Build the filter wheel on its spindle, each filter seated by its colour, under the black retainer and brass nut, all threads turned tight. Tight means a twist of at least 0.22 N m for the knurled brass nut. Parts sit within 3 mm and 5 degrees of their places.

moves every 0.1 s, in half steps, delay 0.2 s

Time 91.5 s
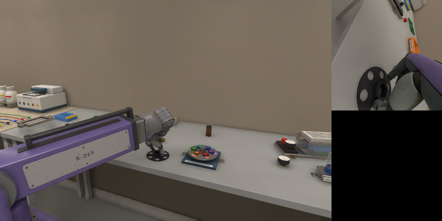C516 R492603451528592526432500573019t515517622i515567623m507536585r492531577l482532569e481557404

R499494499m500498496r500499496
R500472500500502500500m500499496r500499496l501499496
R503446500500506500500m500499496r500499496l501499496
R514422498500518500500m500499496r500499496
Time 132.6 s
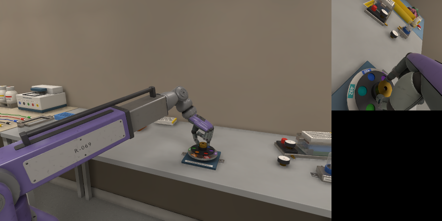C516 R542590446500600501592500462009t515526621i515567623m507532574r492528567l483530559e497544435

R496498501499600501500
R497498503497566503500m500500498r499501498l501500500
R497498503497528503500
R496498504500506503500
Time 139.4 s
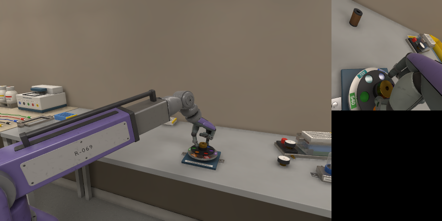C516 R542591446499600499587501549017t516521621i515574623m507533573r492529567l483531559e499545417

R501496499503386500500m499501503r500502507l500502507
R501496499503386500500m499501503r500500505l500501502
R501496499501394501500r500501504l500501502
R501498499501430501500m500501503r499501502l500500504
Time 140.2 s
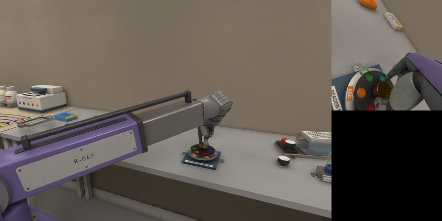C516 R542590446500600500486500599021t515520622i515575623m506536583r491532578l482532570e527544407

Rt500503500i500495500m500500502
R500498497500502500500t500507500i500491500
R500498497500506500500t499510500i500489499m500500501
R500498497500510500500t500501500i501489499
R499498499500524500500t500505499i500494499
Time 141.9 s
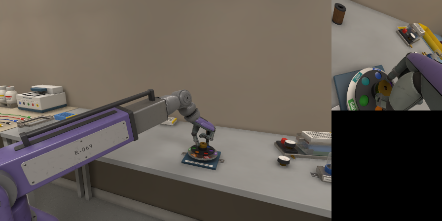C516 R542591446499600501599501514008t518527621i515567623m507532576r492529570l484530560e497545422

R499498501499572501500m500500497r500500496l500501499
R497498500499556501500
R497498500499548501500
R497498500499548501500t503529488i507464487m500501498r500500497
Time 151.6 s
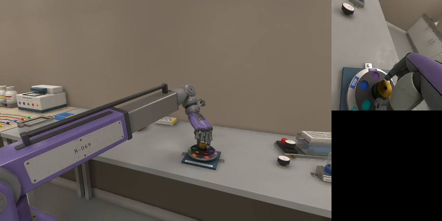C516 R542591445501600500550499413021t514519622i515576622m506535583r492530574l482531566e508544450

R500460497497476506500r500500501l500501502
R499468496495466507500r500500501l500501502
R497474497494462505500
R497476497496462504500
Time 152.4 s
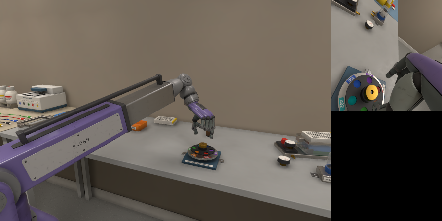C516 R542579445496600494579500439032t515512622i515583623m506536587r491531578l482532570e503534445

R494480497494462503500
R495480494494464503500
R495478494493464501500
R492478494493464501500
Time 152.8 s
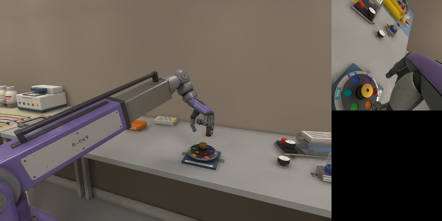C516 R541575444495599488593500463032t515512622i515583623m506536587r491531578l482532570e500531440

R490478495493464501500
R492480494494468503500
R495482494496474501500
R495486494497482500500
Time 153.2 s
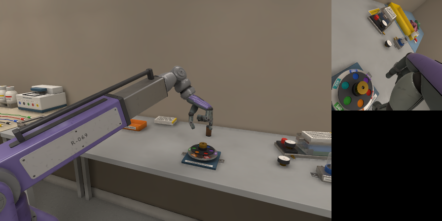C516 R539570443498598481599500487032t515512622i515583623m506536587r491531578l482532570e496528436

hold
hold
hold
hold
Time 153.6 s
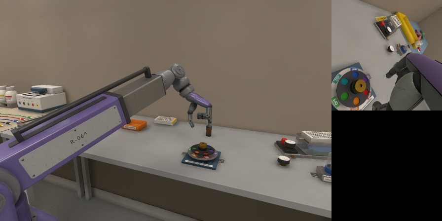C516 R539568442500598479600500498032t515512622i515583623m506536587r491531578l482532570e494526432

hold
hold
hold
hold
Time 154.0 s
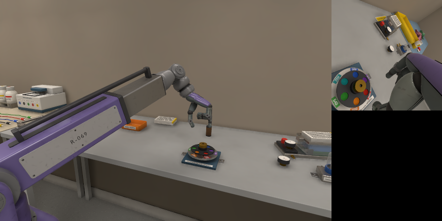C516 R539568442500598479600500498032t515512622i515583623m506536587r491531578l482532570e494526433

hold
hold
hold
hold
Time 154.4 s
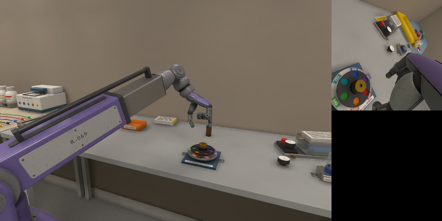C516 R539568442500598479600500498032t515512622i515583623m506536587r491531578l482532570e494526433

done
